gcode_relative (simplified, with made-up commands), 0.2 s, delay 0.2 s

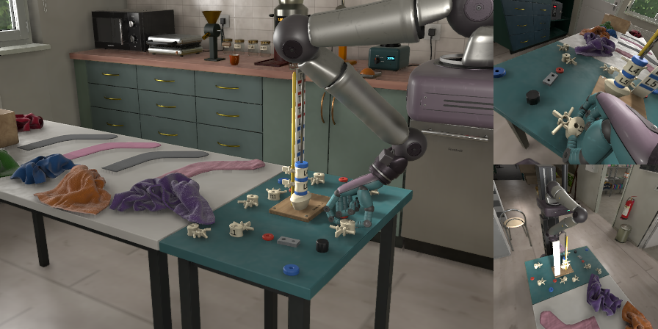R 293 -12 13, -3 34 -94, 100 4 -2, 18, tips 18 23 107, 17 69 108, 7 44 64, -9 41 57, -21 40 52. Base. Camera -64 1127 561, 45 -83 -32, -88 -47 -1

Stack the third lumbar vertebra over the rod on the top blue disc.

G91 G1 X32.6 Y6.9 Z24.5 A-0.6 B-1.2 C-12.3 S3.5
M100 (middle) 0.0 0.9 -0.2
M100 (ring) -0.3 1.3 -0.6
